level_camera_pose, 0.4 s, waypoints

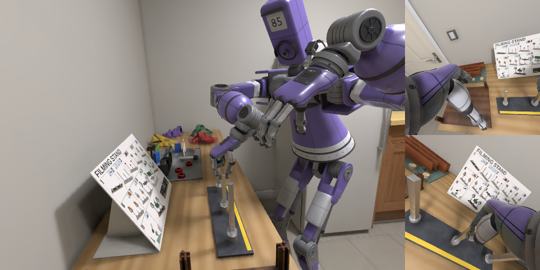R 49 331 701, 1 100 1, -100 1 -3, 3, tips 15 34 124, 16 58 125, 7 45 62, -10 43 56. L 161 122 453, -11 97 23, 90 0 44, 96, tips 15 12 123, 21 -106 124, 4 -106 125, -13 -107 122. Base. Camera 1283, -2 25 97, 100 6 0
R512583425501600501400501497003t500500500i500500500m500500500r500500500 L540531363489597523590500544096t500500500i500500500m500500500r500500500 B500500500

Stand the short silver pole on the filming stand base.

R512585425501600500400501497000t502512496i502489496r500499501
